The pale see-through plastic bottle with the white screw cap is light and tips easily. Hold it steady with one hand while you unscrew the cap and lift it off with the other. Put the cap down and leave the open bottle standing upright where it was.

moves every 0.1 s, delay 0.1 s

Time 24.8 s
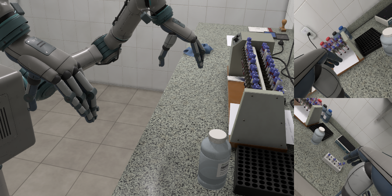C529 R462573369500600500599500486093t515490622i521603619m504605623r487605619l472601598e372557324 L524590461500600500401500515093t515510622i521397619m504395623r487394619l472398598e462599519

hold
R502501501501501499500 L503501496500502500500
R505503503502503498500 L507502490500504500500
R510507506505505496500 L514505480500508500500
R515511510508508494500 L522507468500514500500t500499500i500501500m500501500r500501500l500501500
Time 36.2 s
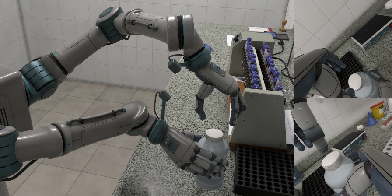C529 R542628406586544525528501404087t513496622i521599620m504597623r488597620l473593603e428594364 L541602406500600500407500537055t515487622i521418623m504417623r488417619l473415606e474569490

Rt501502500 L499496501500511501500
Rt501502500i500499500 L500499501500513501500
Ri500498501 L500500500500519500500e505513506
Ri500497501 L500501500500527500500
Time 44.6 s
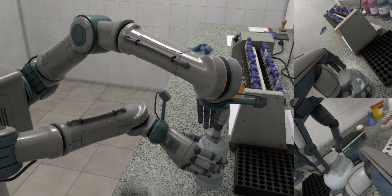C529 R541628406586544526528501404067t514506623i522589623m504587623r488587620l472586605e428594364 L541612405499600500464500407046t516481621i522420623m503420623r488427620l473425607e465557437

L500500500501544500500t500507501i499496500m501494500r500490500e493475547
L499501500501548500500i500501500m501502500e501485560
L499501499500549500500e507497566
L499501499499550501500
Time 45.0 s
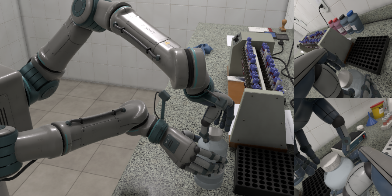C529 R541628406586544526528501404067t514506623i522589623m504587623r488587619l472586605e428594364 L541612405500600501412500452056t515488622i521417623m504416623r488417620l473416606e465551461

L499501500499550501500l500501500e511519564
Rt501539490i499484501 L499501501500550500500
L500501502500550500500
L500502502500550501500e513540543
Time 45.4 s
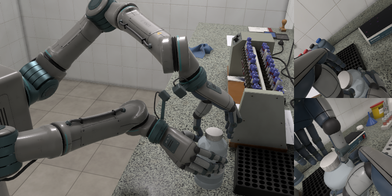C529 R541628406586544526528501404067t514506623i522589623m504587623r488587619l472586605e428594364 L540612404500600501403500526056t515488622i521417623m504417623r488417620l473417606e470561485

L500503502500550501500
L501503503500550501500
L501502503500550502500
L500502502499550502500
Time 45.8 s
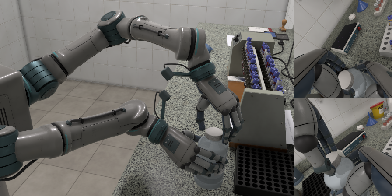C529 R541628406586544526528501404067t514506623i522589623m504587623r488587619l472586605e428594364 L539612405500600502455499589056t515488622i521417623m504417623r488417620l473417606e475575493

L500502502499549501500
Rt502539490r499496500 L501502502500547501500
L501501500500539502500
L500501499500528502500
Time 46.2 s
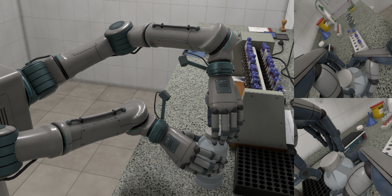C529 R542628406586544525528501404067t515506623i522589623m504587623r487587619l472586605e428594364 L540612406500600501511499599056t515488622i521417623m504417623r488417620l473417606e481579483

L500501500500517501500
L500501501500507500500
hold
Lt500499500i500503500m500501500r500501500l499503501
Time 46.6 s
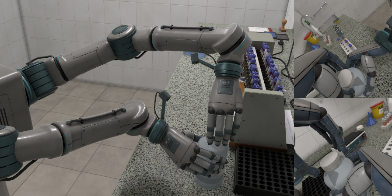C529 R542628406586544526528501404067t515506623i522589623m504587623r487587619l472586605e428594364 L540612406500600500527500596056t515488622i521417623m504417623r488417620l473417606e483580479

Lt500488500i500514500m500512500r500512500l500513502
Li500514500l500513502
Li500511500m500512500r500512500
Lt500507500i499499500m500505500
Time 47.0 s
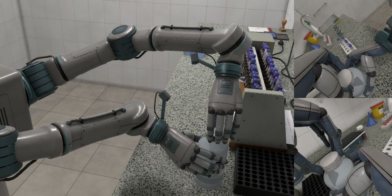C529 R542628406586544526528501404067t515506623i522589623m504587623r487587619l472586605e428594364 L540612406500600500526500596037t515481623i522428623m504428623r488430620l473430608e483580479

Lt500498498i499504499m500501499r500504500
Lt501481494i499511498m500503498
Lt503468489i499519496m500508497
Lt503468489i499520495m500511497
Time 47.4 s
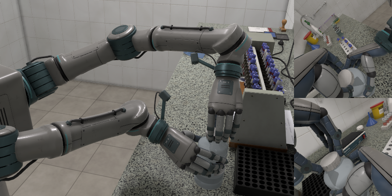C529 R542628406586544525528501404067t515506623i522589623m504587623r487587619l472586605e428594364 L540612406500600500526500596035t516479621i521429623m504428622r488433620l473431608e483580479

L500500500500495500500t503468488i499524494m501515496r500503500l500503500
L500500500500487500500t503467488i500525494r500504500l500504500
Ri499485501m499493500r501495500 L500500500500475500500t503467487m501515496r500504500l500504500e492499524
L501500500500463500500
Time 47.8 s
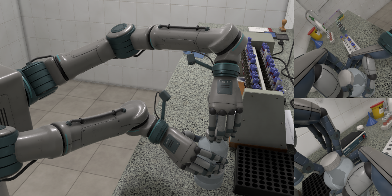C529 R542628406586544526528501404067t515506623i521589623m504587623r488587619l472586605e428594364 L540612405500600501499499600034t515479621i522431623m504429623r488437620l473435608e481579484

L501500499500455500500t503468488i498522494m500514496
L500500499500452499500t503471490i498520495m500513496
L500500498500450499500t503474491i498519495m501512496e485482512
L500500498500450499500t503476493i499517496
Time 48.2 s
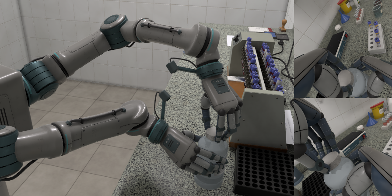C529 R541628406586544526528501404067t515506623i521589623m503587624r488587619l472586605e428594364 L540612405499600501440499580034t515479622i522430623m504429623r488437620l473435608e475573493

L501499498500450499500t503478494i499516497m501511497
L501498498500450499500t504479494i499515497e485461473
L501498498500449499500t504479494i499514497m500510497
L501498498500449499500t504480495
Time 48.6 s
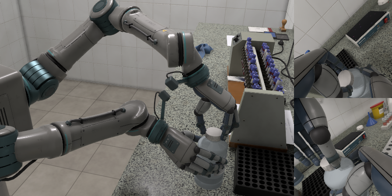C529 R541628406586544526528501404067t515506623i521589623m503587624r488587619l472586605e428594364 L540613405499600500402499518035t514480622i522431623m504429624r488437620l473435608e468558483

L501498498500449499500t504481495e486471441
L500498498501450499500t504480495
L500497498501450499500t505479494e492493434
L500497497501450499500t505477493i498515496m500511496
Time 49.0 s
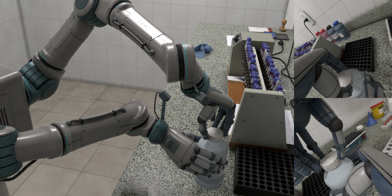C529 R542628406586544526528501404067t515507623i521590623m503588624r488587619l472586605e428594364 L541613405499600500417500445035t514480621i522431623m504429624r488437620l473435608e463549457

L500498498500451500500t505476493i498516496
L500498498500454500500t505475493i499517496m501512496e508525448
L499498497501462500500t504473491i499519495m501512496
L499499497501473500500t504472491
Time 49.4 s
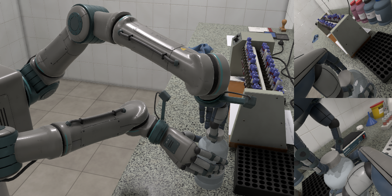C529 R542628406586544526528501404067t516507623i521590623m503588624r488587619l472586605e428594364 L541612405500600500469500405034t516479622i521430623m504429623r488437620l473435608e465558436

L499498498500484500500t503473491
L499495498500494501500e500509488
L498495498
L498498497500500501500t502475492
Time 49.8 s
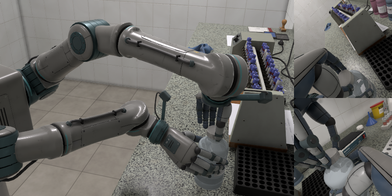C529 R542628406586544526528501404067t515507623i521590623m503588624r488587619l472586605e428594364 L541611405500600501484501401034t517479622i520430623m503430623r488437620l473435608e466562430

hold
Lt500475493i500518496m501510497
hold
L500495500
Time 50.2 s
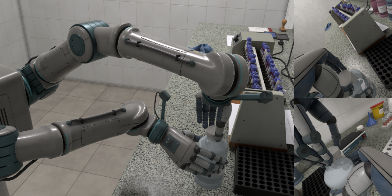C529 R542628406586544526528501404067t515507623i521590623m503588624r488587619l472586605e428594364 L541611405500600501484501401034t517480622i521431623m504430623r488437620l473435608e466563430

L500488500t500476493i500517496e496499496
L500485510500502500500t501477493i500516496e492489502
L499484526500504500500e488476517
L500488542500505500500i499515497e487470531
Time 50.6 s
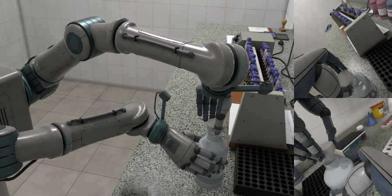C529 R542628406586544526528501404067t515507623i521590623m503588624r488587619l472586605e428594364 L541605410500600501481501402034t516480622i522431623m504430623r488437620l473435608e463558432

Rt499539490i500484501m501493499r499495501 L500495550500507500500e487470538
L500499552500507500500e487474541
L500500551500507500500e488479541
Rr500497500 L500500551500507500500e489483542
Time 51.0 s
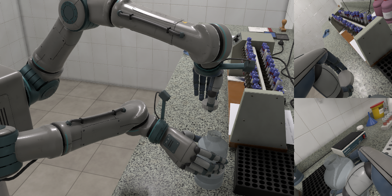C529 R541628406586544526528501404067t515507623i521589623m504588623r487588620l472586605e428594364 L541603432500600500471500404034t516480622i521431623m504430623r488437620l473435608e457546450

L500500552500507500500t501478494m501510497e489488542
L500500552501507500500e489492542
L500500552501507500500t501479495i499514497e489495543
L500513542500508500500m500509497e492499539
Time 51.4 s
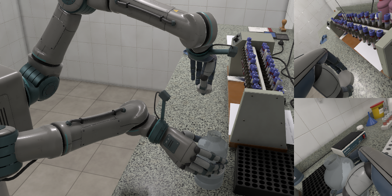C529 R542628406586544526528501404067t514507623i521589623m504588623r487588620l472586605e428594364 L542603455500600501460500408035t515480622i521431623m504430623r488437620l473435608e453542469

L500532528500511500500e497504532
L500546516501512500500e502508527
L501550509501512500500e507510522
L501552507500512500500e509511518
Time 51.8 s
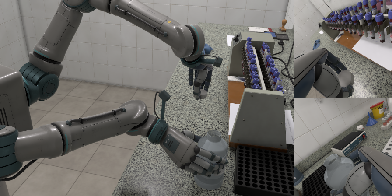C529 R542628406586544526528501404067t514507623i521589623m504588623r487588620l472586605e428594364 L542624464499600501443500418035t515480622i521431623m504430623r488437620l473435608e454545481

L500551508500512500500e510512516
L500545507500510499500e510512513
L500538505500508499500e509511510
L500526504500506500500
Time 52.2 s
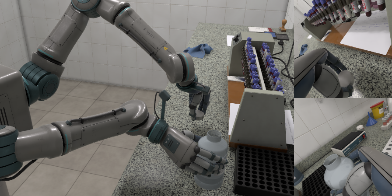C529 R542628406586544526528501404067t514507623i521590623m504588623r487588620l472586605e428594364 L541641467500600501432500426035t515480622i521431623m504430623r488437620l473435608e458550487

L501514502500503500500
L500506501
Rt501539490i500484501m500492500r500495500
hold
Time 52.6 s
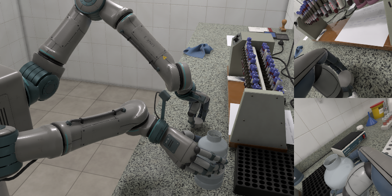C529 R542628406586544526528501404067t514507623i521589623m504588623r487588620l472586605e428594364 L541644467500600501430500428035t515480622i521431623m504430623r488437620l473435608e459551488

L501500500
Rt501538491i500485501
Rt500519498i500493501m500496500r500498500 L500502500
Rt500499500i500501500m500501500r500501500 L500504500t503479494
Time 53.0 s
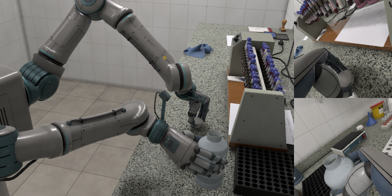C529 R542628406586544526528501404067t515507623i521590623m504588624r487588620l472586605e428594364 L541645467500600501431500428035t515480622i521431623m504430623r488437620l473435608e459552488

Rt500498500i500502500m500503500r500503500l500502499 L500506500
Rt500497500i500503500m500505500r500505500l500504499 L500506500
Rt500489499i500509498m500511500r500511500l500510496 L500506500t501477494i499515497m501509497
Rt500482498i500514495m500514499r500514500l500511495 L500505500
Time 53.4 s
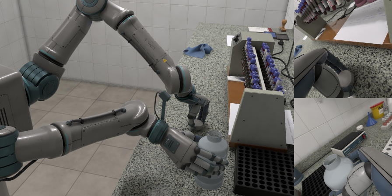C529 R542628406586544525528501404079t515501623i521595621m504594624r487594620l472591604e428594364 L541647467500600501431500428034t516480622i521431623m504430623r488437620l473435608e460552487

Rt500488499i500513495 L500505500t501476493i499516496m501510497
Rt500496499i500509496l499506497 L500506500
Rt500501500i500499500r500502499 L500500500
hold
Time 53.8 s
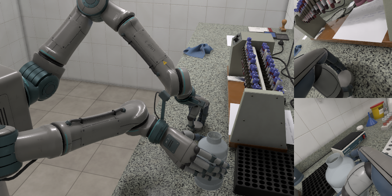C529 R541628406586544525528500404093t515490622i521608617m504605623r487605620l472600599e428594364 L541648467500600501431500428034t516480622i521431623m504430623r488437620l473435608e461552487

Ri500496502l500501499
hold
hold
hold
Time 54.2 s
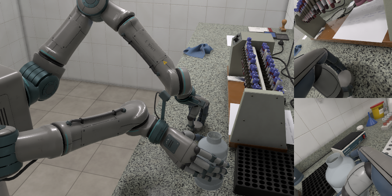C529 R542628406586544525528500404093t515490622i521604619m504605623r487606619l472602598e428594364 L541648467500600501431500428034t516480622i521431623m504430623r488437620l473435608e461552487

Lt502478494i499515497m500509497
Lt501489498i499507499m500504499
Lt500501500i500499500m500499500
Lt500502500i500498500m500498500r500497500l500497500
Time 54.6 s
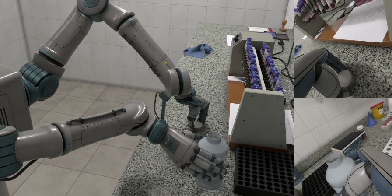C529 R542628406586544525528500404093t515490622i521604619m504605623r487606619l472602598e428594364 L541648467500600501431500428037t516482622i521430623m504429623r488437620l473435608e461552487

Lt500504500i500496500m500496500r500495500l500495500
Lt500510500i500487500m500489500r500484500l500484499
Lt499514500i500485500m500487500r500485500
L500500500t499512499i500490499r500488500l500487498
Lt499508499r500491500l500492498
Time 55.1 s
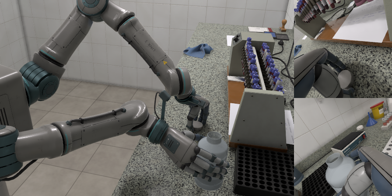C529 R542628406586544525528500404093t515490622i521604619m504605623r487606619l472602598e428594364 L541648467500600501431500428061t515493622i521416623m504417623r488422620l473420607e461552487

Lt500498500
L500499500t500494500
R497499499 L500496500
R493497498 L500492500t500497500
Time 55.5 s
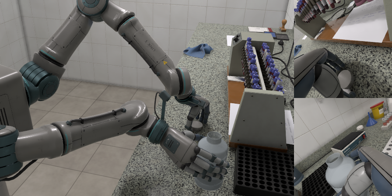C529 R541628406586544525528501404093t515490622i521604619m504605623r487606619l472602598e428594364 L541648467500600501431500428062t515492622i521415623m504415623r488415620l473414605e460552487

R486492496 L500484500
R479488494 L500475500e489494505
R474484494 L499470500e487492504
R472482495 L499468500e483483486
